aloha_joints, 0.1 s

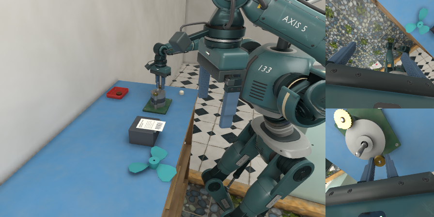R joints 79 81 -79 105 -92 91 163, 402 -429 103, 0 0 -100, 66 -76 0, 25. L joints 146 48 -120 72 119 -114 20, 441 370 415, 0 0 -100, 0 -100 0, 110. Torso joints 380. Base. Camera 619 746 635, -17 -85 -49, -98 19 1
[2.544, 0.841, -2.093, 1.258, 2.081, -1.989, 0.358, 1.00, 1.382, 1.405, -1.374, 1.824, -1.601, 1.589, 2.842, 0.22, 0.380, 0.000, 0.000, 0.000]

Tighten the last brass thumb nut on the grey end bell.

[2.544, 0.841, -2.093, 1.258, 2.081, -1.989, 0.358, 1.00, 1.380, 1.405, -1.373, 1.824, -1.601, 1.589, 2.867, 0.00, 0.380, 0.000, 0.000, 0.000]
